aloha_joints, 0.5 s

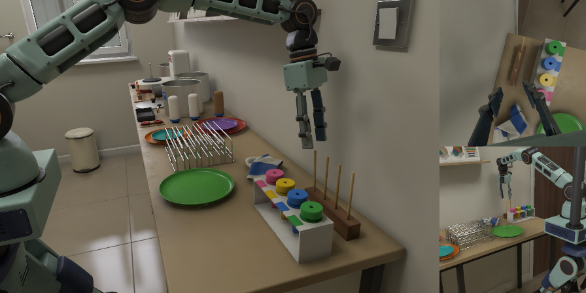R joints -11 54 -22 53 9 69 57, 711 -31 190, 10 -17 -98, -88 -48 -1, 54. Torso joints 359. Base. Camera 284 -669 466, 26 89 -37, 95 -30 -5
[-0.199, 0.944, -0.390, 0.927, 0.152, 1.202, 0.999, 0.39, 0.359, 0.000, 0.000, 0.000]

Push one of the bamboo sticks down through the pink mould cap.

[-0.197, 0.972, -0.382, 0.968, 0.156, 1.132, 0.991, 0.16, 0.359, 0.000, 0.000, 0.000]
